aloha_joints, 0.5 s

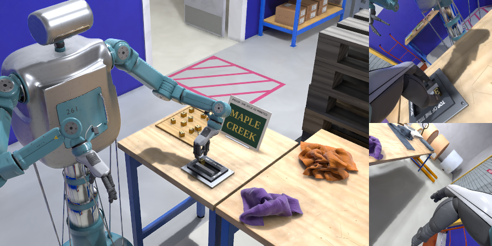R joints 60 42 -58 126 39 -97 65, 449 -165 279, 0 0 -100, 100 0 0, 96, tips 15 -12 123, 21 106 124, 4 106 125. L joints 13 40 2 73 75 -96 -100, 356 410 56, -1 1 -100, 0 100 1, 15, tips 15 -26 124, 15 -69 126, 6 -43 69. Torso joints 451. Base. Camera 1453 -781 1274, -60 59 -54, 71 71 -1
[0.225, 0.705, 0.029, 1.274, 1.305, -1.682, -1.753, 0.16, 0.015, -0.026, 0.124, 0.015, -0.069, 0.126, 0.006, -0.043, 0.069, 1.040, 0.738, -1.012, 2.193, 0.685, -1.689, 1.139, 1.00, 0.015, -0.012, 0.123, 0.021, 0.106, 0.124, 0.004, 0.106, 0.125, 0.451, 0.000, 0.000, 0.000]

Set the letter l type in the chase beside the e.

[-0.079, 0.769, 0.390, 1.456, 1.392, -1.646, -1.550, 0.21, 0.015, -0.022, 0.125, 0.015, -0.072, 0.126, 0.006, -0.044, 0.072, 1.041, 0.739, -1.011, 2.193, 0.687, -1.690, 1.139, 1.00, 0.015, -0.012, 0.123, 0.021, 0.106, 0.124, 0.004, 0.106, 0.125, 0.450, 0.000, 0.000, 0.000]
